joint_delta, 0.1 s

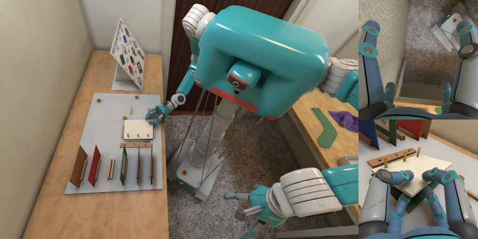R joints -41 4 -13 106 55 24 72, 279 -334 49, 94 -31 -18, -35 -77 -53, 22, tips 0 -18 122, 17 0 122, 0 17 122, -15 0 121. L joints 97 46 -94 83 -74 76 -37, 518 180 298, 0 0 -100, 0 -100 0, 126, tips 0 73 123, 73 0 123, 0 -73 123, -73 0 123. Torso joints 607. Base. Camera 714 -18 793, -57 -20 -79, -48 87 13

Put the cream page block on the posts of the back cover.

R471531488511494524526507t500497501i504500502m500505501r485500504 B500500500
